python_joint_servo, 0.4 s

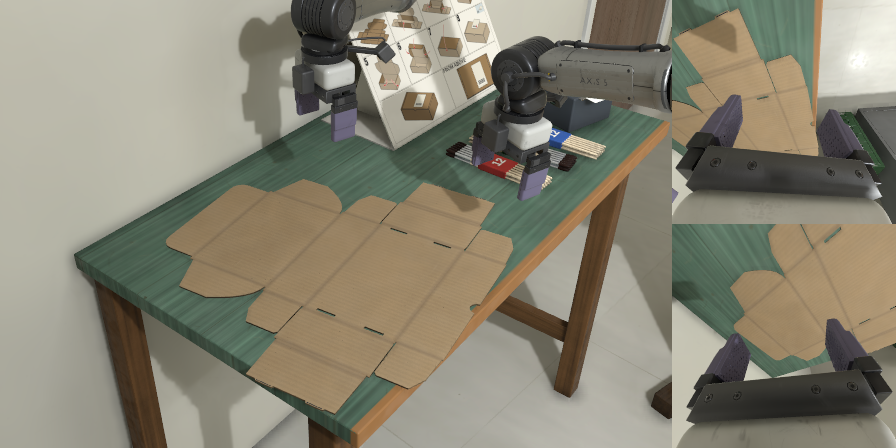R joints -17 0 -29 113 -8 -97 26, 248 -70 189, 0 0 -100, 0 100 0, 94. L joints -8 43 -76 120 2 -73 79, 65 152 143, 0 -7 -100, 0 100 -7, 94. Torso joints 657. Base. Camera 825 886 770, -43 -69 -58, -85 53 -1
right.servo_j([-0.295, -0.001, -0.498, 1.966, -0.144, -1.701, 0.457])
right.gripper.move(0.094)
left.servo_j([-0.133, 0.749, -1.332, 2.094, 0.043, -1.269, 1.386])
left.gripper.move(0.094)
torso.move(0.657)
base.move(0.000, 0.000, 0.000)

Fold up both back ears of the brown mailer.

right.servo_j([-0.296, -0.001, -0.499, 1.966, -0.146, -1.701, 0.458])
left.servo_j([-0.134, 0.750, -1.332, 2.093, 0.044, -1.267, 1.386])
base.move(0.060, 0.020, -0.236)
